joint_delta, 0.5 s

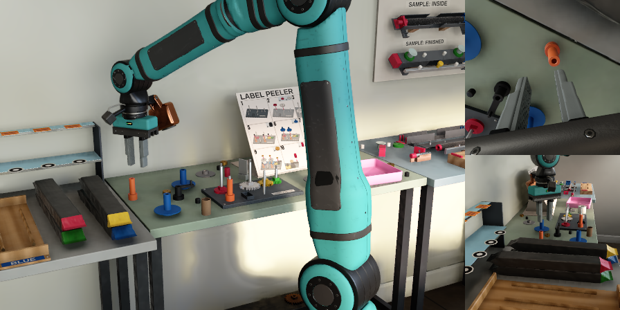R joints -44 3 113 0 64 80, 486 413 107, 0 -1 -100, 58 82 -1, 28. Camera -1042 405 568, 95 -15 -28, -16 -99 -1

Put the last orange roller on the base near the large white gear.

R493518490503490506500
